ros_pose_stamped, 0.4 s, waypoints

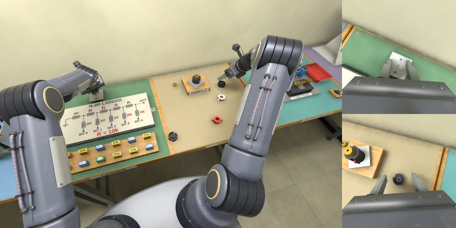R 568 -540 69, 50 15 -85, 29 -96 0, 64. L 736 130 52, 53 13 -84, 24 -97 0, 36. Camera 41 -28 692, 53 -20 -82, -36 -93 0
right_pose: {position: {x: 0.5676, y: -0.5396, z: 0.0691}, orientation: {x: -0.953, y: -0.138, z: -0.267, w: 0.040}}
right_gripper: {position: 0.0639}
left_pose: {position: {x: 0.7358, y: 0.1296, z: 0.0520}, orientation: {x: -0.951, y: -0.116, z: -0.285, w: 0.035}}
left_gripper: {position: 0.0358}

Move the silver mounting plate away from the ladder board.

right_pose: {position: {x: 0.5676, y: -0.5396, z: 0.0690}, orientation: {x: -0.953, y: -0.138, z: -0.267, w: 0.040}}
left_pose: {position: {x: 0.7337, y: 0.1295, z: 0.0320}, orientation: {x: -0.951, y: -0.116, z: -0.284, w: 0.036}}
left_gripper: {position: 0.0000}
